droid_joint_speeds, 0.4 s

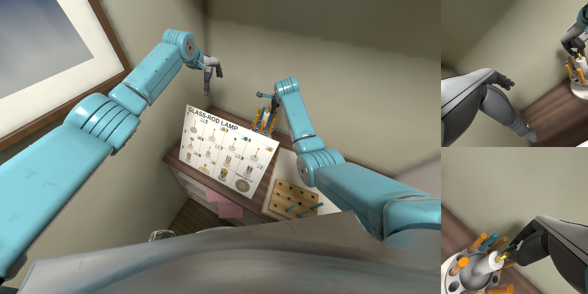R joints 41 12 -7 70 -8 -75 37, 619 -343 210, 4 0 -100, 82 -57 4, 0, tips 16 38 123, 16 59 125, 6 45 63. L joints 76 -7 -48 40 47 -57 0, 656 -57 355, 10 -11 -99, -80 58 -15, 96, tips 15 12 123, 21 -106 124, 4 -106 125. Torso joints 455. Base. Camera 100 -10 700, 57 -8 -82, -14 -99 0

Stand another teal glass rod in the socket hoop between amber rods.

[0.00, -0.02, 0.00, -0.05, -0.04, 0.04, 0.06, 1.00, -0.005, -0.029, 0.012, -0.005, 0.030, 0.012, 0.000, 0.000, 0.000, 0.00, 0.00, 0.00, 0.00, 0.00, 0.00, 0.00, 0.00, 0.000, 0.000, 0.000, 0.000, 0.000, 0.000, 0.000, 0.000, 0.000, 0.000, 0.000, 0.000, 0.000]
